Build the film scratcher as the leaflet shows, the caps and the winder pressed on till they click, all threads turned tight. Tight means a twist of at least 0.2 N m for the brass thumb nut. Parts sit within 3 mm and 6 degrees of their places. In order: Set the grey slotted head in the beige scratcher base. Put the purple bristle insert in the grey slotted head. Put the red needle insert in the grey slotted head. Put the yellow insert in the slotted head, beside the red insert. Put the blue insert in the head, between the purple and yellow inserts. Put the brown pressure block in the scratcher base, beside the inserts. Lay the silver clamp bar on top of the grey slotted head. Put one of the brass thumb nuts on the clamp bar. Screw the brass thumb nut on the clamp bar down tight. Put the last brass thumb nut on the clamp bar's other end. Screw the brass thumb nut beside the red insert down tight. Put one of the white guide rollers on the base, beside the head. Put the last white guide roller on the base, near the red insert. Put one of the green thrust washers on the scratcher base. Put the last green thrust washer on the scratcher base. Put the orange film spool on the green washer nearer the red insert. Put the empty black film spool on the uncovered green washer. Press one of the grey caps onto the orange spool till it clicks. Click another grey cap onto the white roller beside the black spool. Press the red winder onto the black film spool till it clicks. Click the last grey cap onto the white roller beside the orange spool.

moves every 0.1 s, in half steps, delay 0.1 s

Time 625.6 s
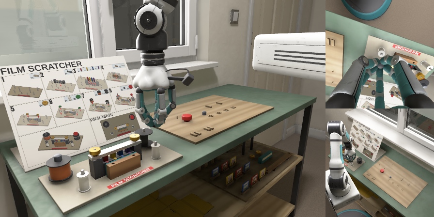C517 R491559405500600500400500491012t500486646i515495646m510512646r492511646l489496646e549411398

R503540500
R501524501
R501510501
hold
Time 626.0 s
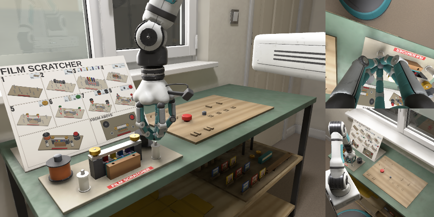C517 R491567405500600500400500491012t500486646i515495646m510512646r492511646l489496646e544417398

R503498500501500501500
hold
hold
R501500499
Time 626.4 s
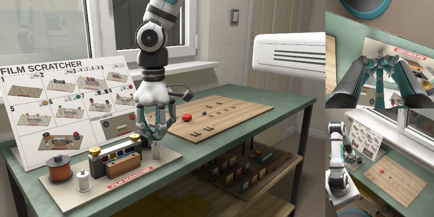C517 R491567405500600500400500491012t500486646i515495646m510512646r492511646l489496646e543417398

R501504499
R501506499i482505489m488485488r511487490
R503506500
R503506500
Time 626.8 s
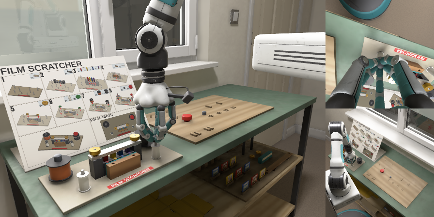C517 R491568405500600500400500491012t500486646i515495646m510512646r492511646l489496646e543418398

R503506500
hold
hold
hold
R503502500
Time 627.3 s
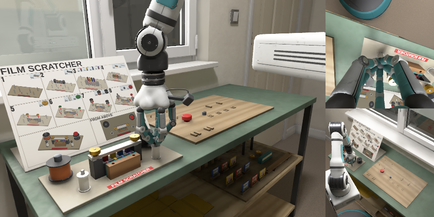C517 R491570405500600500400500491012t500486646i515494646m509512646r492511646l489496646e542418398

R503506500
R501508499
R501506499
R503508500
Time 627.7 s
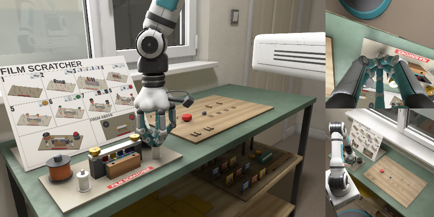C517 R491571405500600500400500491012t500486646i515494646m509512646r492510646l489496646e541419399

R503510500
R503510500
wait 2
R503504500
R503500500
R503496500
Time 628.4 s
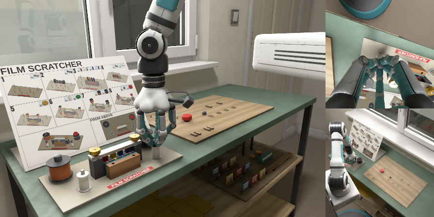C517 R491571405500600500400500491012t500486646i515494646m509512646r492510646l489496646e541420399

R503492500
R501492499t501513492m488486489l516504490
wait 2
R503496500t500507496i491503495m494492495r506493495l509502495
R503498500t500499500i499500500m500499500r500499500l501500500
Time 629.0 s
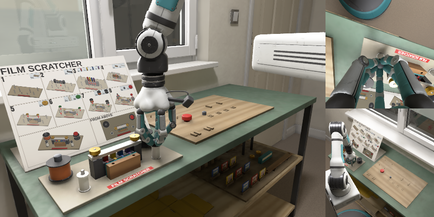C517 R491571405500600500400500491013t500486646i515495646m509513646r492511646l488496646e541419399

Ri501500500m501500500r500501500l499500500
Rr500501500
Rt500500499i500500499m500501499r500501499l499500499
Rt500499499i501500499m500501499r499501499
Rt500495499i504498499m502504499r497504499l495498499
R501498499t500494500i506498500m504505500r496506500l493497500
Rt500495501i505499501m503504501r497505501
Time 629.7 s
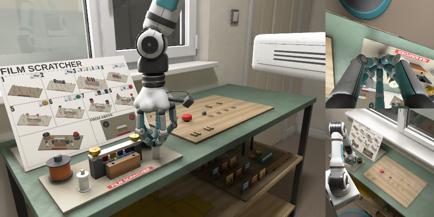C517 R491571405500600500400500491019t500483646i518494646m511515646r490513646l486496646e541419399

Ri502500501m501501501
Ri499501501
Rm499499500
hold
hold
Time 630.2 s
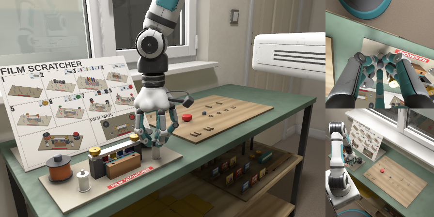C517 R491571405500600500400500491028t500478647i521493647m513518647r487518647l479493646e541419399

R503486500t500497500i503499500m502503500r498503500l496499501
R503468500t500493500i507498500m504505500r496505500l493498501
R503444503t500490500i510497500m506508500r494508500l490497500
R505428507500502500500t500489500i511496500m507509500r493509500l489497500
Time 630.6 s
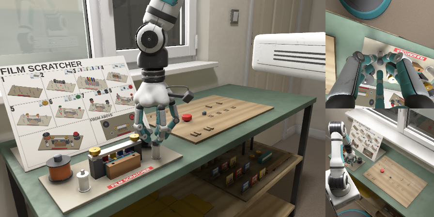C517 R491566405500600500400500491036t500473647i525492647m515521646r485521647l475492647e543417398

R511434521500508500500t500489500i511496500m507509500r493509500l489497500
R518452540500514500500t500493500
R528474565500522500500
R535490587500528500500
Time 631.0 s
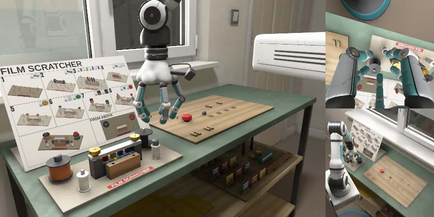C517 R493554411499600500400499498060t500462647i536488647m522530646r478530647l464489647e552409400

R544498607499534499500
R548498618500538500500
R549498622501540499500
R549502619501540499500
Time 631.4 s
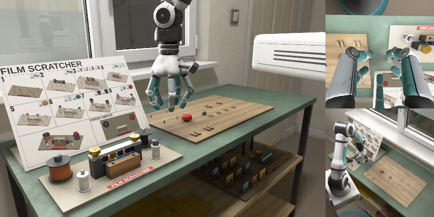C517 R503554435499600499403500525062t500461647i537488647m523531647r477531647l463488647e557408411

R549514619503540500500
R549526619503540500500
R547546612501538499500
R541560601501534499500
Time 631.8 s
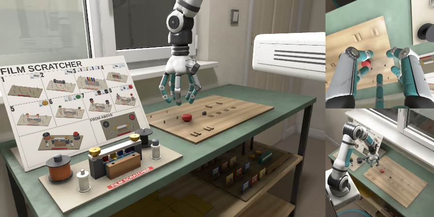C517 R513558461500600499415500553062t500461647i537488647m523531647r477531647l463488647e560411424

R534564579503526500500
R526558555501518501500
R513542530501510501500
R506524514503504500500
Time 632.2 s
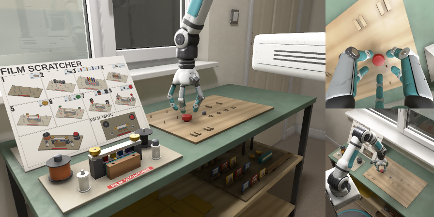C517 R519571477500600499426500567062t500461647i537488647m523531647r477531647l463488647e559421438

R503510503
R503502500
hold
hold
R501504499t500502500i498501500m499499500r502498500l502500500
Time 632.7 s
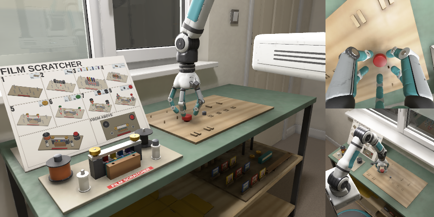C517 R520574478500600500426500568062t500461647i537488647m523531647r477531647l463488647e558424440

R501510499t500505500i495502500m497496500r503496500l505501500
R501518499t500505500i495502500r503495500l505501500
R503522500t500505500i495502500m497496500r503495500l505502500
R503518500t500505500i495502500m497496500r503495500l505502500
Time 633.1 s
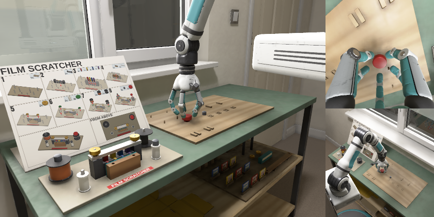C517 R519576478500600500426500568054t500465647i534489647m521528647r479528647l466489647e557426441

R503510500t500505500i495502500m497496500r504496500l505502500
Rt500505500i494502500m497496500r504496500l506502500
Rt500505500i494501500m497496500r504495500l506502500
R501498499t500505500i494501500m497496500r503495500l506502500
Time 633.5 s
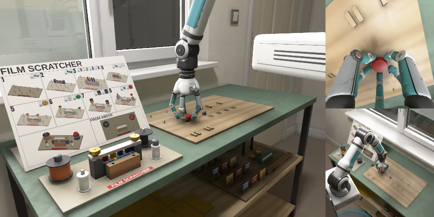C517 R520579478500600500426500568042t500471647i528491647m518524647r483523647l472491647e556428442

Rt500505500i494502500m497496500r503495500l506502500
Rt500501500i499500499m497496500r501499499l501500499
Rt500502499i496501498m499499499r502497498l503501498
Rt500508496i488504494m494492495r507490494l512504494
Rt500515493i480507490m489486491r512483490l520506490
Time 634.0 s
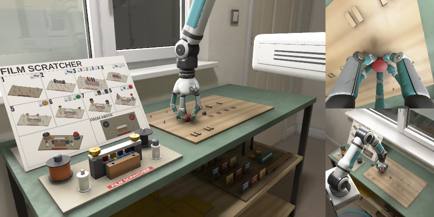C517 R520579478500600500426500568035t500474647i524492647m515521647r485520647l476492647e556428442

Rt500518491i476508486m486482488r515479486l524508487
Rl523507487
R503496500m487482488
R503492500t500516492i477507487
R503484500
R501478499
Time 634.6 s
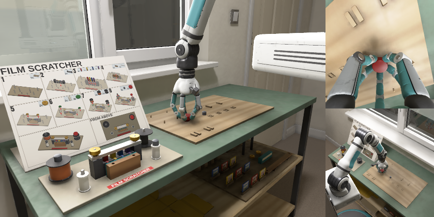C517 R520579478500600500426500568032t500476646i523493647m515520646r486520647l477493646e556427442

R503476497
R501478499
R503486500
hold
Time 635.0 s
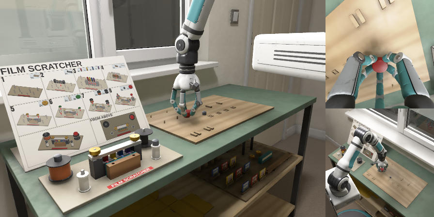C517 R520574478500600500426500568032t500476646i523493647m515520646r486520647l477493646e557424440

R503496500
hold
R501496499
R498486496
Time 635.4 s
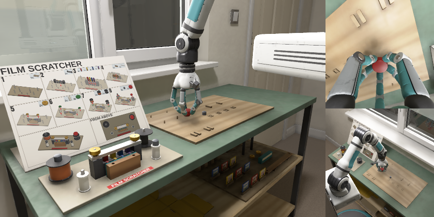C517 R520574478500600500426500568032t500476646i523493647m515520646r486520647l477493646e558424440

R494468489500498500500
R484440473500494500500
R472420453500490500500
R454418432499486501500
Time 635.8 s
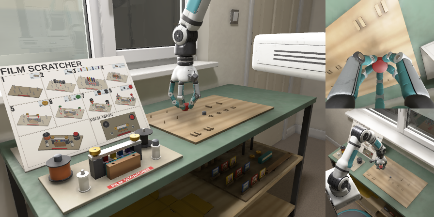C517 R517565474500600500424500565032t500476646i523493647m515520646r486520647l477493646e559419436

R443430414497482500500
R434454403499478499500
R429476396500476500500
R426492394500476500500
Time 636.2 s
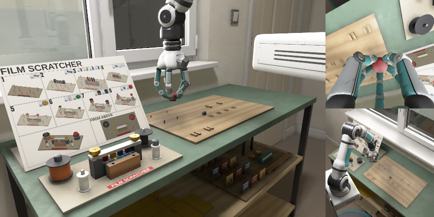C517 R503552455500600500416500554032t500476646i523493647m515520646r486520647l477493646e559411422

R429496394499476501500
R435498402499478501500
R443502414499482501500
R454514435499486501500
